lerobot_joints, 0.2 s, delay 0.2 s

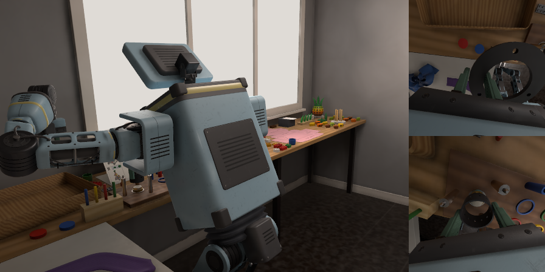R joints 107 4 -90 89 -97 89 -125, 444 62 107, -1 1 -100, 50 -87 -1, 66. L joints 118 80 -66 115 103 -114 31, 378 428 303, 0 -1 -100, -11 -99 1, 33. Torso joints 428. Base. Camera -770 750 584, 71 -67 -22, -69 -72 -4
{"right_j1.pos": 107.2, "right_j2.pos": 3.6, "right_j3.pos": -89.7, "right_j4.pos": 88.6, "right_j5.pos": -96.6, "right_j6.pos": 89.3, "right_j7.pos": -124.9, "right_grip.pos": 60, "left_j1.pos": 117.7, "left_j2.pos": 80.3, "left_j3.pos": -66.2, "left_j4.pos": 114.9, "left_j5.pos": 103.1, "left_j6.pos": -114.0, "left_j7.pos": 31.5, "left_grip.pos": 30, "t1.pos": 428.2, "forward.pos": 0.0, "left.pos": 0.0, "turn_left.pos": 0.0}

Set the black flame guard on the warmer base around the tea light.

{"right_j1.pos": 104.6, "right_j2.pos": 3.4, "right_j3.pos": -91.8, "right_j4.pos": 87.7, "right_j5.pos": -99.1, "right_j6.pos": 86.9, "right_j7.pos": -125.3, "right_grip.pos": 57, "left_j1.pos": 117.8, "left_j2.pos": 80.3, "left_j3.pos": -66.2, "left_j4.pos": 114.7, "left_j5.pos": 103.4, "left_j6.pos": -114.0, "left_j7.pos": 31.4, "left_grip.pos": 22, "t1.pos": 428.3, "forward.pos": 0.0, "left.pos": 0.0, "turn_left.pos": 0.0}
